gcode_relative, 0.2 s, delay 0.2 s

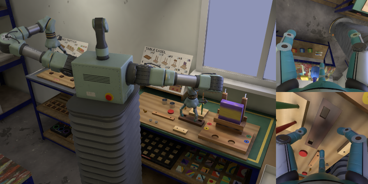R 386 -427 72, 8 0 -100, -94 32 -8, 92, tips 0 -54 147, 47 27 147, -47 27 147. L 244 460 441, 0 0 -100, 48 -88 0, 142, tips 0 82 147, 71 -41 147, -71 -41 147. Base. Camera -1136 -600 1131, 81 29 -50, 32 -95 -3

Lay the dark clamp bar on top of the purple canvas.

G4 P0
